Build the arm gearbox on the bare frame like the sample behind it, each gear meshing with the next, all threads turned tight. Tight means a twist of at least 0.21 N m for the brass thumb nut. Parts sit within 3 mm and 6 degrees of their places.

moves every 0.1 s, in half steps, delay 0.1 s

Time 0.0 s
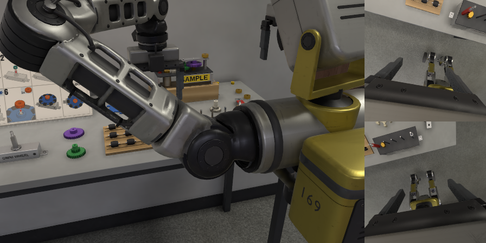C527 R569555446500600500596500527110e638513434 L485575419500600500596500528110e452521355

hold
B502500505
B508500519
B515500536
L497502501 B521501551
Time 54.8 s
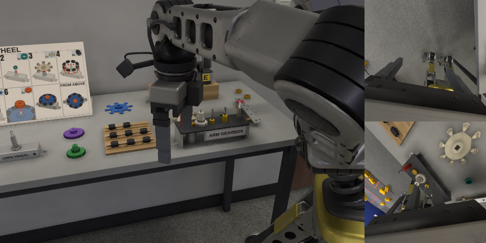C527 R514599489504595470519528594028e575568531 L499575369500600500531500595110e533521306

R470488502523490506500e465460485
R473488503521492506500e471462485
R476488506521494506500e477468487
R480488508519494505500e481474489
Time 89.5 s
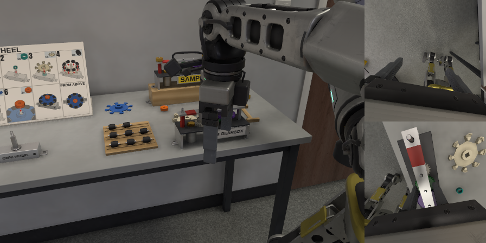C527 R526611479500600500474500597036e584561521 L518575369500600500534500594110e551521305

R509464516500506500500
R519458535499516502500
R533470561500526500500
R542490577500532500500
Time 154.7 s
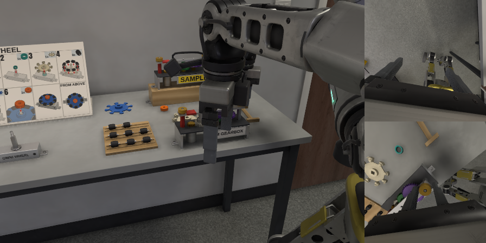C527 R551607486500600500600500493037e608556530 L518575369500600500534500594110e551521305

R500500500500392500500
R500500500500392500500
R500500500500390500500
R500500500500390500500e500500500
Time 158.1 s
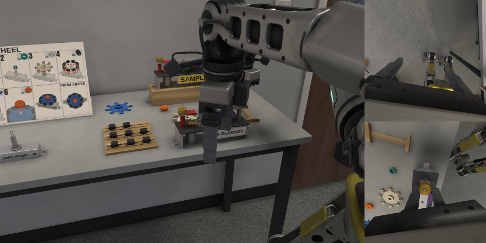C527 R550607486500600500541500409028e608554529 L518575369500600500534500594110e551520305

R503500503500608500500
R504500501501610498500e501492498
R504500501501610498500
R504500501501608498500
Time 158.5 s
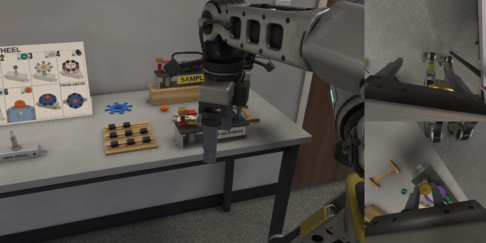C527 R550608486500600500461500408028e608553529 L518575369500600500534500594110e551521305

R504500501500608500500
R502500501500610500500e503490499
R502500501498610499500
R502500501498608499500
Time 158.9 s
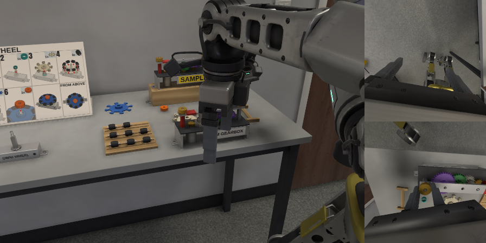C527 R550608486500600500406500466028e608552529 L518575369500600500534500594110e551521305

R502500501498608499500
R502500501500608500500e503490499
R502500501500602500510
R500500500500564500509
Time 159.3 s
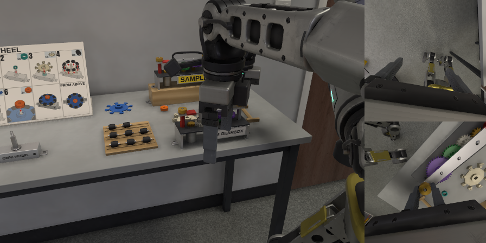C527 R551608486500600500411500545028e609550529 L518575369500600500534500594110e551520305

R500500500500522500500
hold
R500500500500492500500
R500500500500454500500
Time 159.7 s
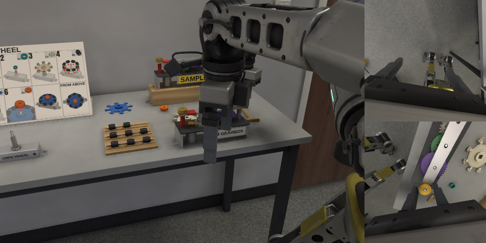C527 R551608486500600500420500560037e608550529 L518575369500600500534500594110e551520305

R500500500500414500500
R500500500500394500500e500502500
R500500500500392500500
R500500500500392500500
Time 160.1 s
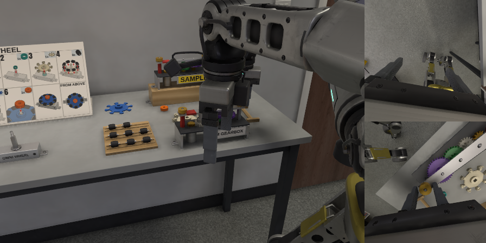C527 R551608486500600500400500501037e608551529 L518575369500600500534500594110e551521305

R500500500500390500500
R500500500500390500500
R500500500500392500500e500500500
R500500500500392500500
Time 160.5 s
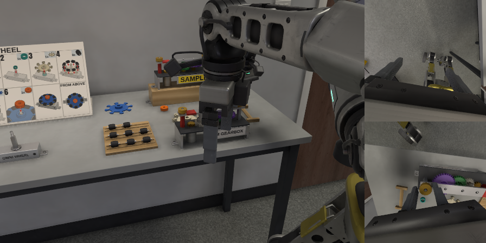C527 R551608486500600500431500427037e608553529 L518575369500600500534500594110e551521305

R500500500500392500500
R500502500500392500500
R500500500500390500500e498500499
R500500500500390500500
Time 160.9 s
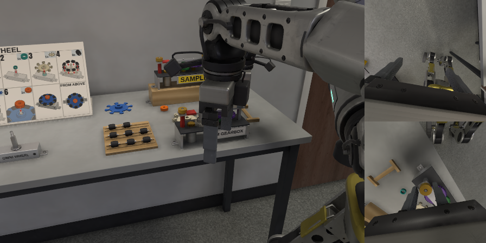C527 R551608486501600500506500400037e608554529 L518575369500600500534500594110e551521305

R500500500499392502500
R500500500500392500500
R500500500500392500500
R500500500500390500500e500502500
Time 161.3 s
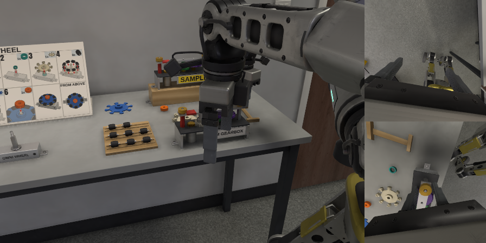C527 R551608486500600500577500437037e608556529 L518575369500600500534500594110e551521305

R500500500500390500500
R500500500500392500500
R500500500500392500500
R500500500500392500500e500500500
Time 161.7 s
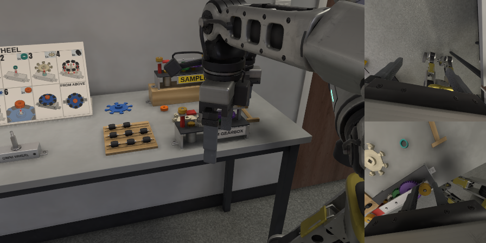C527 R551608486500600500599500514037e608557530 L518575369500600500534500594110e551521305

R500500500500392500500
R500500500500390500500
R500500500500390500500
R500500500500392500500e502498501
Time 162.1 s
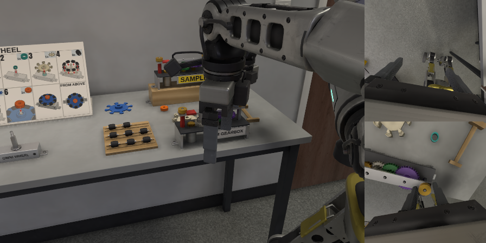C527 R551608486500600500557500582037e607558530 L518575369500600500534500594110e551520305

R500500500500392500500
R500500500500392500500
R500500500500398500500
R500500500502436501500
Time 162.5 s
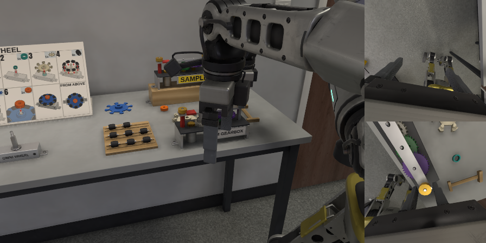C527 R551608486500600499479501598037e607558530 L518575369500600500534500594110e551520305

hold
R500500500
R500500500500500500463
hold
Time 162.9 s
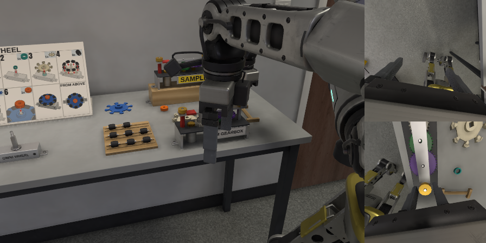C527 R551608486500600500462500592032e607559530 L518575369500600500534500594110e551520305

hold
hold
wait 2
R500500500500546500500
R500500500500590500500e499490497
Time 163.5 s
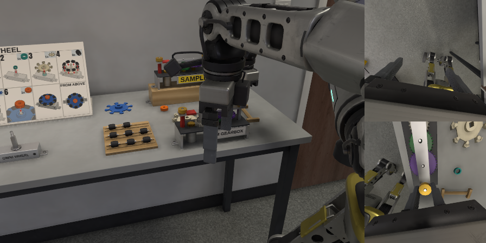C527 R551608486500600500474500597028e607559530 L518575369500600500534500594110e551520305

R499500502500604500500
R499500502500606500500
R499500502500608500500
R499500502500608500500
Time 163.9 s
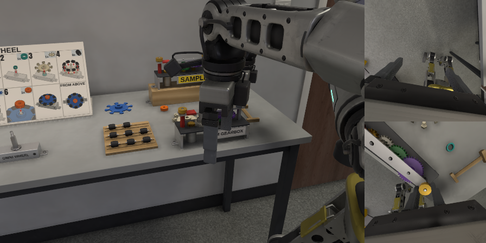C527 R551608486500600500551500586028e607557530 L518575369500600500534500594110e551521305

R499500502499606502500e504492499
R499500502499606502500
R499500502500608500500
R501500503500608500500
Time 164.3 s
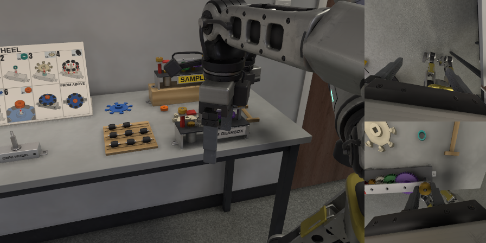C527 R550608485500600500597500522028e607556530 L518575369500600500534500594110e551521305

R501500504500606500500e504492499
R501500503500606500500
R501500503500606500500
R501500503500606500500
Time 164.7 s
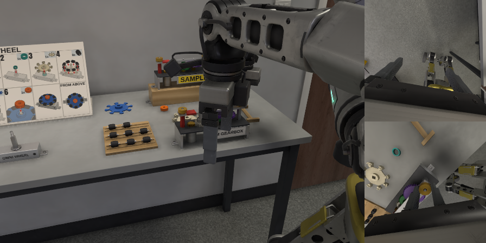C527 R550608485500600500584500446028e608555529 L518575369500600500534500594110e551521305

R503500503500608500500e503492499
R503500503501608498500
R503500503501606498500
R503500503501606498500
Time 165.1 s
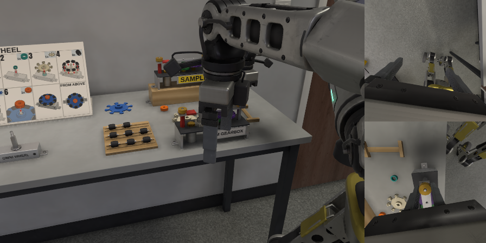C527 R550608486500600500519500402028e608554529 L518575369500600500534500594110e551520305

R504500501500608500500e503494499
R504500501500608500500
R504500501501606498500
R504500501498604499500e504494499
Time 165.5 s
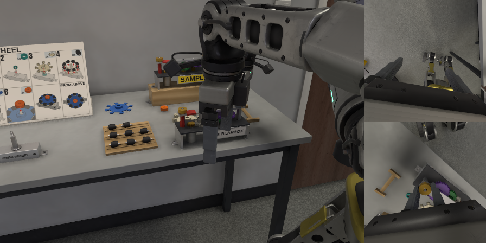C527 R550608486500600500442500419028e608553529 L518575369500600500534500594110e551520305

R502500501498590499500
R502500501498576499500
R502500501500572500500
R502500501500572500500
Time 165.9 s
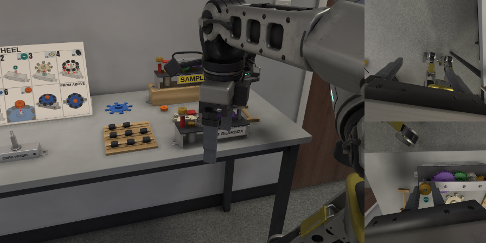C527 R550608486500600500406500466029e608552529 L518575369500600500534500594110e551520305

R502500501500572500500e503492499
R502500501498572499500
R502500501498572499500
R502500501500566500500
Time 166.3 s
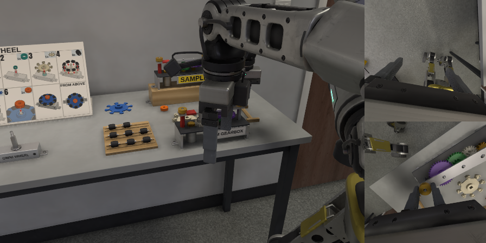C527 R550608486500600499402500518029e608552529 L518575369500600500534500594110e551520305

R502500501500544500500
hold
hold
R500500500501502498511
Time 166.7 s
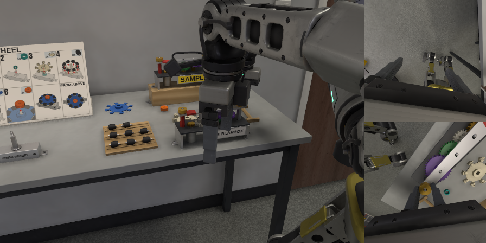C527 R551608486500600500407500536029e609552529 L518575369500600500534500594110e551520305

hold
R500500500500500500500
hold
R500496500
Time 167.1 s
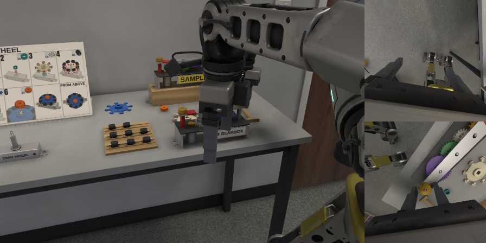C527 R551608486500600500407500536040e608552529 L518575369500600500534500594110e551520305

R501474498500496500500
R501448498500492500500
R503422499500484500500e505466491
R505406498500478500500e504462489
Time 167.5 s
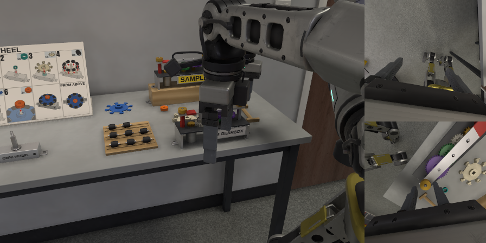C527 R551598486500600500405500530040e609547528 L518575369500600500534500594110e551521305

R505412498500478500500
R505434498501480498500
R503466499501488498500
R500490500500496500500
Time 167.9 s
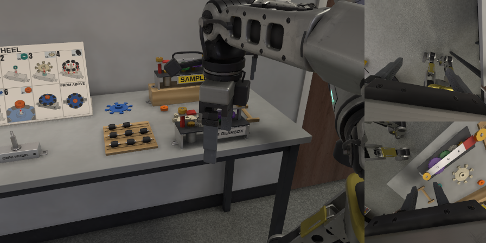C527 R552583485500600500401500517040e609543526 L518575369500600500534500594110e551521305

hold
hold
hold
hold
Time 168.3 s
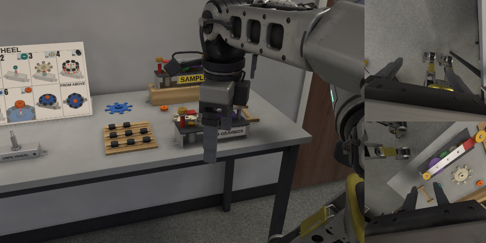C527 R552583485500600500401500516040e609543526 L518575369500600500534500594110e551521305

hold
hold
hold
hold
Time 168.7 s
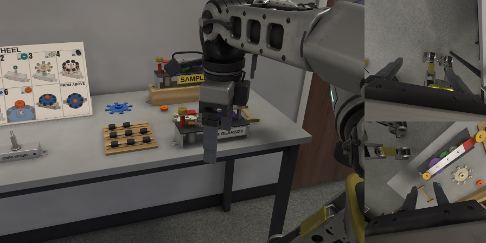C527 R552583485500600500401500516040e609543526 L518575369500600500534500594110e551521305

done
